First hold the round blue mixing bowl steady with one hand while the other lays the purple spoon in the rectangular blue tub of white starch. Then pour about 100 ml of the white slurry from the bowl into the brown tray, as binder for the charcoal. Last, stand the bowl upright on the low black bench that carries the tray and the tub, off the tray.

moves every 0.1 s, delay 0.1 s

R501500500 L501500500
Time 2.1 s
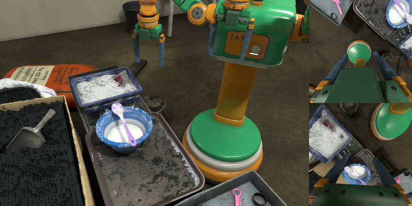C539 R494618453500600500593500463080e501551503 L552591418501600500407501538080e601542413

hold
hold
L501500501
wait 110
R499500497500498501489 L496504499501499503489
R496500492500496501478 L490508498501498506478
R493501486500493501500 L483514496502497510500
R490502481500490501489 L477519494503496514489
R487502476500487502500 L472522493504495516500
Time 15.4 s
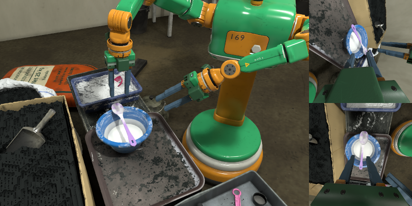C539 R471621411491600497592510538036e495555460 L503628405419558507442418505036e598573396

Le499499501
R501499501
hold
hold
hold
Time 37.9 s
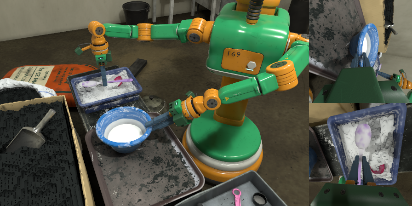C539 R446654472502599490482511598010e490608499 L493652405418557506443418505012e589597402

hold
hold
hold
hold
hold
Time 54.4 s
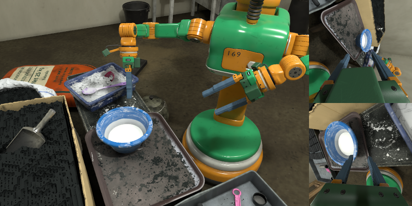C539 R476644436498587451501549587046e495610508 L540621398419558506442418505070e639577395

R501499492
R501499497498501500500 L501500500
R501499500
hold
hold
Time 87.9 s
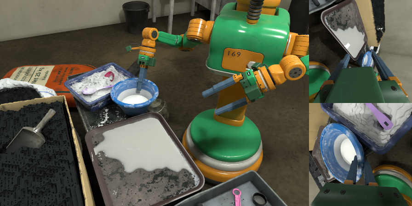C539 R483661472480586452530552580015e536631522 L540621398419558506442418505070e639577395

R501501500
R501502500
R501499500
hold
R500499500
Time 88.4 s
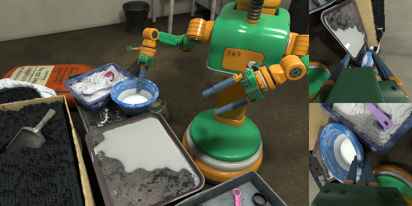C539 R483661472480585452530552580015e536631522 L541621398419558506442418505070e639577395

hold
hold
hold
hold
hold
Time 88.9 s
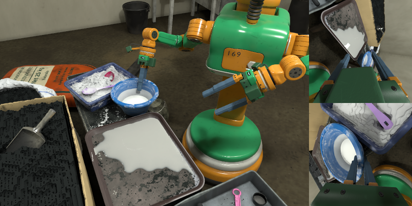C539 R483661472480585452530552580015e536631522 L541621398419558506442418505070e639577395

hold
hold
hold
hold
hold
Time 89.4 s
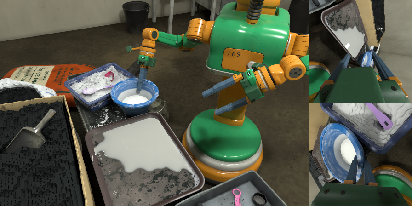C539 R483661472480585452530552580015e536631522 L540621398419558506442418505070e639577395

hold
hold
hold
hold
hold
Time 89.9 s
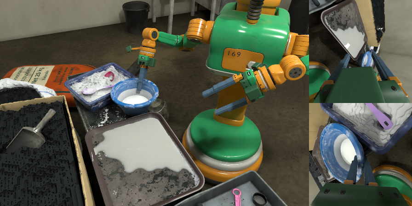C539 R483661472480585452530552580015e536631522 L540621398419558506442418505070e639577395

hold
hold
hold
hold
hold
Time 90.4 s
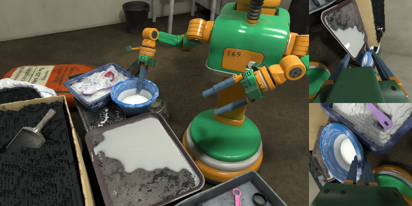C539 R483661472480585452530552580015e536631522 L540621398419558506442418505070e639577395

hold
hold
hold
hold
hold
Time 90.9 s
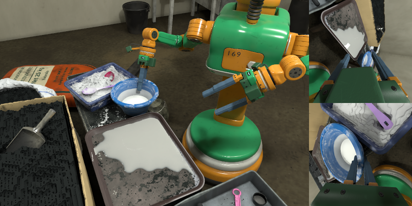C539 R483661472480585452530552580015e536631522 L540621398419558506442418505070e639577395

hold
hold
hold
hold
R500500500500500500525
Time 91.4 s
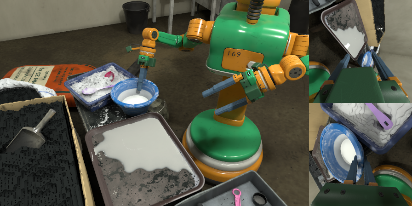C539 R483661472480585452530552580015e536631522 L540621398419558506442418505070e639577395

hold
hold
hold
R501499500500500500504
hold
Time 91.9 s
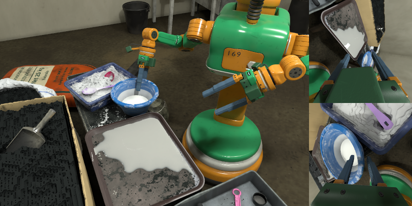C539 R483661472480585452530552580044e536631522 L541621398419558506442418505070e639577395

hold
R502495503
R503488507500500500526
R505476512
R507465515
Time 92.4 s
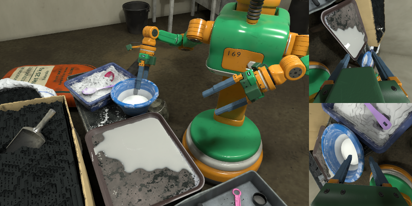C539 R484657474480586452530552580070e536628524 L541621398419558506442418505070e639577395

R506458513
R503455507499499500500
R501461501
R501472499
R501485499
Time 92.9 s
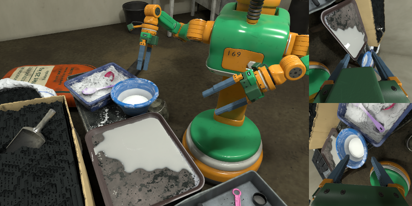C539 R486637479480586452530552580070e529618529 L541621398419558506442418505070e639577395

R501494500
R500498500
hold
hold
hold
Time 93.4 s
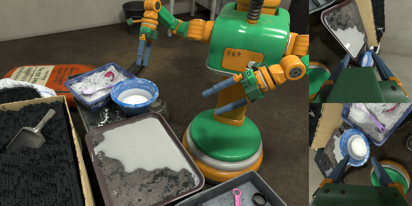C539 R486634479481585452530552580070e528617529 L541621398419558506442418505070e639577395

hold
hold
hold
hold
hold
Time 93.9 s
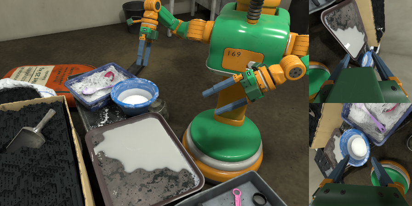C539 R486634479481585452530552580070e528617529 L541621398419558506442418505070e639577395

hold
hold
hold
hold
hold
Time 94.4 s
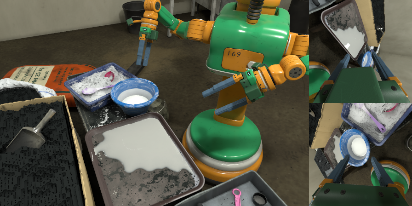C539 R486634479481585452530552580070e528617529 L541621398419558506442418505070e639577395

hold
hold
hold
hold
hold
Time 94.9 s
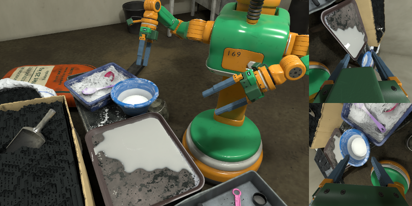C539 R486634479481585452530552580070e528617529 L541621398419558506442418505070e639577395

hold
hold
hold
hold
hold
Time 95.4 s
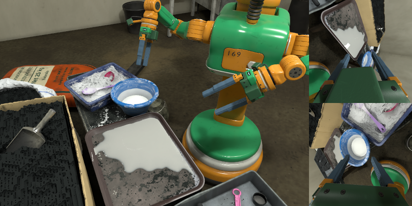C539 R486634479481585452530552580070e528617529 L541621398419558506442418505070e639577395

hold
hold
hold
hold
hold
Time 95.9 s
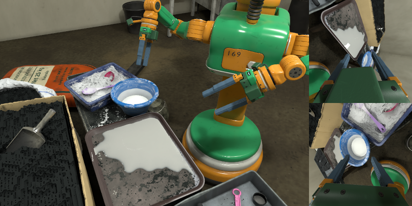C539 R486634479481585452530552580070e528617529 L541621398419558506442418505070e639577395

hold
hold
hold
hold
hold
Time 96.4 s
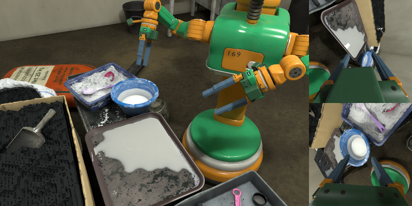C539 R486634479481585452530552580070e528617529 L541621398419558506442418505070e639577395

hold
hold
hold
hold
hold
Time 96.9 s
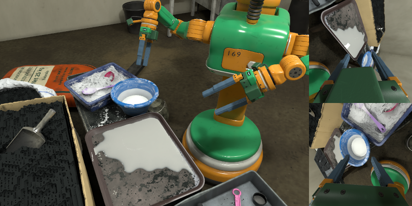C539 R486634479481585452530552580070e528617529 L541621398419558506442418505070e639577395

hold
hold
hold
hold
hold
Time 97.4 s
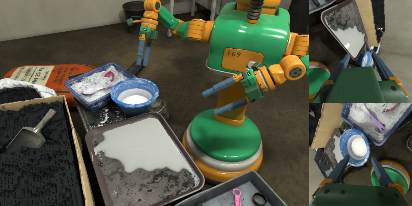C539 R486634479481585452530552580070e528617529 L541621398419558506442418505070e639577395

hold
hold
hold
hold
hold
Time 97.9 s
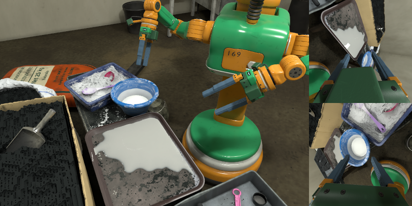C539 R486634479481585452530552580070e528617529 L541621398419558506442418505070e639577395

hold
hold
hold
hold
hold
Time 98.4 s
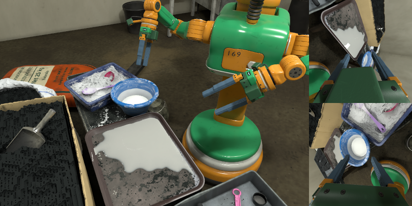C539 R486634479481585452530552580070e528617529 L541621398419558506442418505070e639577395

hold
hold
hold
hold
hold
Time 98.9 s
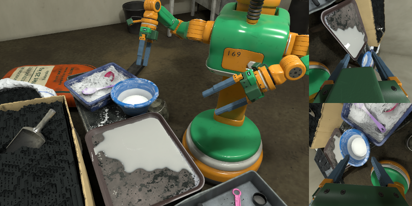C539 R486634479481585452530552580070e528617529 L541621398419558506442418505070e639577395

hold
hold
hold
hold
hold
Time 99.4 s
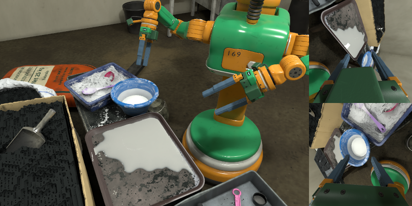C539 R486634479481585452530552580070e528617529 L541621398419558506442418505070e639577395

hold
hold
hold
hold
hold
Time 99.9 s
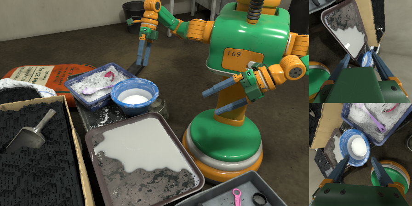C539 R486634479481585452530552580070e528617529 L541621398419558506442418505070e639577395

hold
hold
hold
hold
hold
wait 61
done
